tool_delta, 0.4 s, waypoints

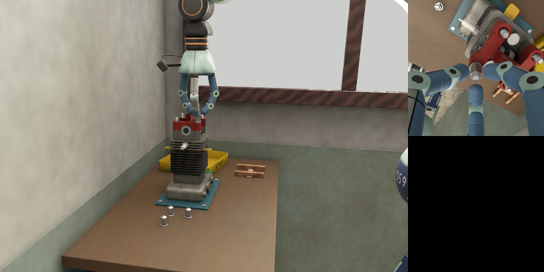R -15 168 931, 1 100 1, 13 -1 99, 20, tips 0 -18 146, 15 9 146, -15 9 146. Base. Camera 411, 0 25 97, 100 -1 0

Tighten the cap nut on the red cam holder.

R500500500500500395501t500501500i499499500m500500500 B500500500
